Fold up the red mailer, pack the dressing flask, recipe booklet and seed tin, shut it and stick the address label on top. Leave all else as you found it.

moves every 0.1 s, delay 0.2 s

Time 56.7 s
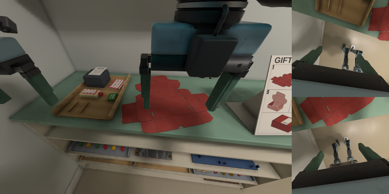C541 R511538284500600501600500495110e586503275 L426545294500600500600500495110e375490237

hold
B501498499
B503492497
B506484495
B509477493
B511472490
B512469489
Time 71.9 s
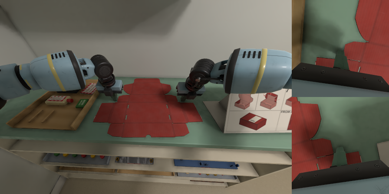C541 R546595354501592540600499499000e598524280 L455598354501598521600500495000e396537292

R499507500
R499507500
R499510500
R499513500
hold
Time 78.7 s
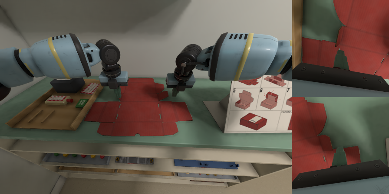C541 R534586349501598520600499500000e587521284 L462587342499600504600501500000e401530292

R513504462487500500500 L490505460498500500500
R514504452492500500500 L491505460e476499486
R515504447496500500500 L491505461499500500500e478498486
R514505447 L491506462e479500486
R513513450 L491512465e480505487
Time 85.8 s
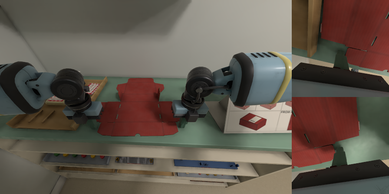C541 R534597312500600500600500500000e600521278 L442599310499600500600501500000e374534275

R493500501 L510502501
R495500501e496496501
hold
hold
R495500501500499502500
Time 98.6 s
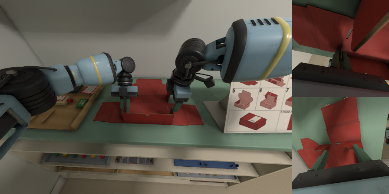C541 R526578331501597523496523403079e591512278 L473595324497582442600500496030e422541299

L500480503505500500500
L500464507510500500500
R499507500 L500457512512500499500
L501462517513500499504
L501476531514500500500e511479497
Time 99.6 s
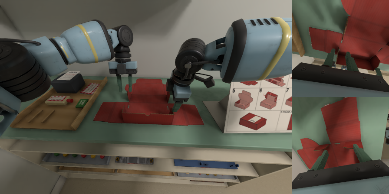C541 R526579331501597523496523403079e591512279 L473576349499597477600500496034e430528298

L500517523
L500508509
hold
hold
hold
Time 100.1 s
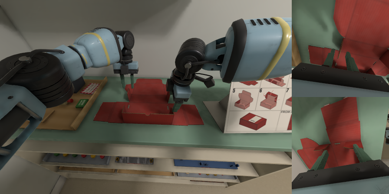C541 R526579331501597523496523403079e591512279 L474582359499599486600500496034e439533299

hold
L500501501
L500501502
hold
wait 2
L499513502499500500500
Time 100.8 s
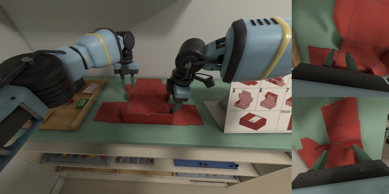C541 R526579331501597523496523403079e591512279 L474582359499599486600500496034e439533299

L500524503497501500500
L500523502497501500500
L501513501
L499506501
L500502501500500500496
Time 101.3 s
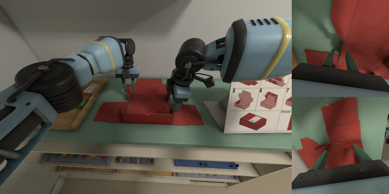C541 R526579331501597523496523403079e591512278 L474590360499598482600500495034e443539299

hold
L500500500500500500496
L500501500500500500496
hold
L500500501500500500496
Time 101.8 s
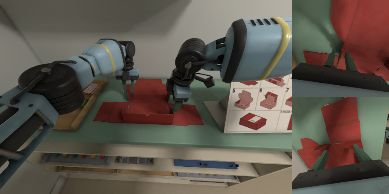C541 R526579331501597523496523403079e591512279 L474591360499598483600500495026e443539299

hold
L500500500500500500496
hold
L500501501500500500496
hold
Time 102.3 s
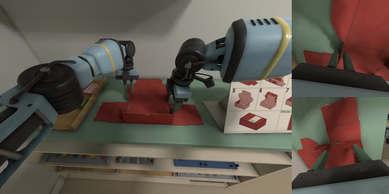C541 R526579331501597523496523403079e591512279 L474590360499598483600500495018e443539299

L500501500500500500496
hold
L500500501500500500497
L500500501
L500500501500500500497
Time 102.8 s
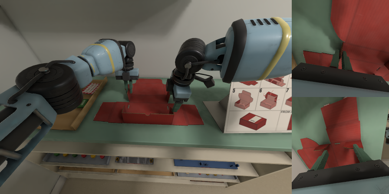C541 R526579331501597523496523403079e591512279 L474591360499599483600500495005e443539299

hold
hold
hold
L498499501504500501500e481490500
L498498499508500501506
L498498497510499500500
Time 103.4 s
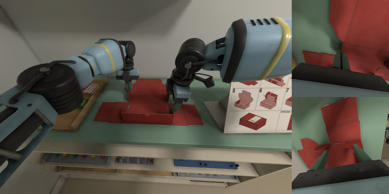C541 R526578331501597523496523403079e591512279 L474590360499599483600500495002e440537299

L499498498511500500500
L499497497513500500500
L499497495516500499500
L499496493520500499500
L500496491522500499500e465481488
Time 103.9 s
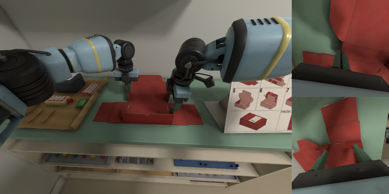C541 R526578331500597523496523403079e591512278 L474589358499600504600501495003e420530297

L500496490523501499500
L501498489523501499500
L501500489523501499500
L500502487523501499500
L500505485521501499500
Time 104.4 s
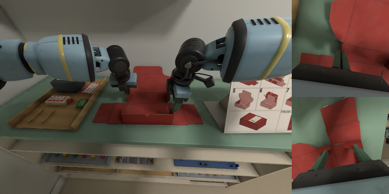C541 R526578331501597523496523403079e591512279 L473586353501589546600501496003e405521291

L500510481514501500500e494502498
L500516478508501500500e497504500
L500521477502501500506e498505501
L500524478e500510503
L500520486e500509503
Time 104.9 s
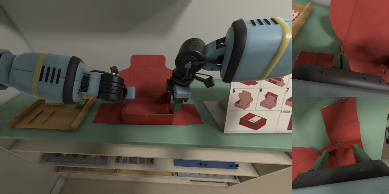C541 R526579331501597523496523403079e591512279 L473586345503569572600500495003e400521289

hold
hold
hold
hold
hold
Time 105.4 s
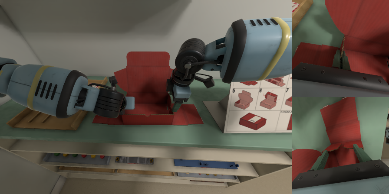C541 R526579331501597523496523403079e591512279 L473591340504570572600500495003e400522290

R500510501495499500500
R500512502490499500505
R500513503489498500500
R500513503489498500500 L501505502498500501527
R501512502493499499500 L500504499498498501500
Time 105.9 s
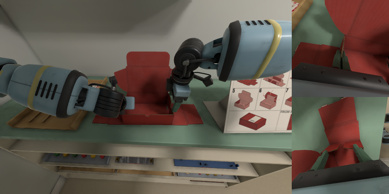C541 R526580331500599514497514401083e589515281 L473591339504570571600500495003e400522290

L498500497499497500500
L499498497500498500500
R502512500498500500494 L499496499499499500500
R502512499497500500500 L499481492491499500500
R502513498496500499489 L497465484481500501500
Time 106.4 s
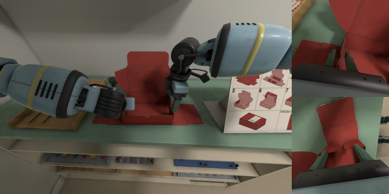C541 R525580332500600507498507400084e587516282 L472591338501571571600500498030e401522290

R502512497495500499500 L492463483474500501500
R501512497494500499500 L484471487470500500500e487485486
L469485494472501499500e479498487
L455497499477501499496e473509488
R501512501497500500500 L449509503481500500500e472515489
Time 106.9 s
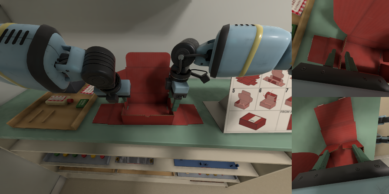C541 R525581331500600502498502400073e586517283 L464575331500594533600501498030e393514283

L449516504484500500496e476518491
L453524504486500501500e479519492
L458531503489500501496e483519494
L466540503492499501500e487520497
L477542503494499500496e492519500
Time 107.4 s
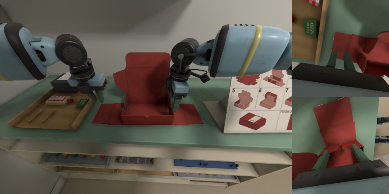C541 R525581331499600502498502400073e587517283 L438585332500600505600500498018e380524278

L490531503497500500500
L498517502499500500497
L502510501
L502509502500500500497
L501505502
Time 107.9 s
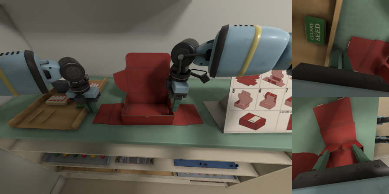C541 R525581331499600502498502400073e587517283 L432599332500600500600500498011e378530278

L501504502500500500497
R501512501
hold
hold
L508503501500500500500
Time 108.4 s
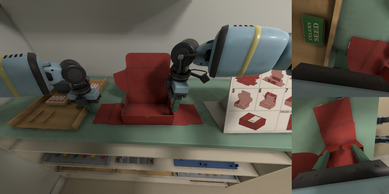C541 R525581331499600502498502400073e587518283 L432599332500600500600500498000e378530279

L513503500
L511503500
L506501500499499499500
L507493500499500493500
L509483501500500488500
